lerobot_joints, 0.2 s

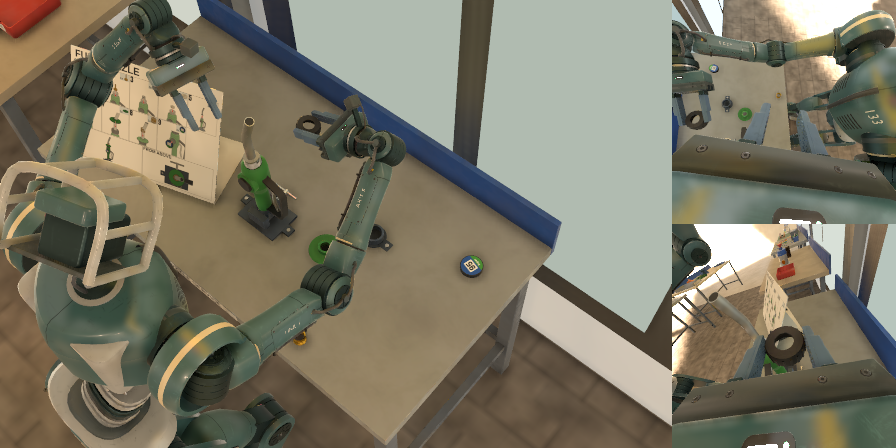R joints 65 3 -19 56 -88 90 -56, 583 26 345, -11 95 -30, 99 9 -9, 51. L joints 103 30 -48 86 -51 102 -24, 373 66 547, -18 -65 -74, -97 25 2, 38. Torso joints 343. Base. Camera -149 -858 1826, 34 39 -86, 66 -74 -8
{"right_j1.pos": 65.0, "right_j2.pos": 3.2, "right_j3.pos": -19.4, "right_j4.pos": 55.8, "right_j5.pos": -88.1, "right_j6.pos": 89.9, "right_j7.pos": -55.8, "right_grip.pos": 47, "left_j1.pos": 103.4, "left_j2.pos": 30.4, "left_j3.pos": -48.4, "left_j4.pos": 86.4, "left_j5.pos": -51.0, "left_j6.pos": 101.9, "left_j7.pos": -24.1, "left_grip.pos": 34, "t1.pos": 342.8, "forward.pos": 0.0, "left.pos": 0.0, "turn_left.pos": 0.0}

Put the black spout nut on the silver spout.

{"right_j1.pos": 68.7, "right_j2.pos": 0.6, "right_j3.pos": -16.7, "right_j4.pos": 51.6, "right_j5.pos": -79.6, "right_j6.pos": 99.2, "right_j7.pos": -65.9, "right_grip.pos": 38, "left_j1.pos": 103.4, "left_j2.pos": 30.5, "left_j3.pos": -48.3, "left_j4.pos": 86.5, "left_j5.pos": -51.0, "left_j6.pos": 101.9, "left_j7.pos": -24.1, "left_grip.pos": 34, "t1.pos": 342.9, "forward.pos": 0.0, "left.pos": 0.0, "turn_left.pos": 0.0}
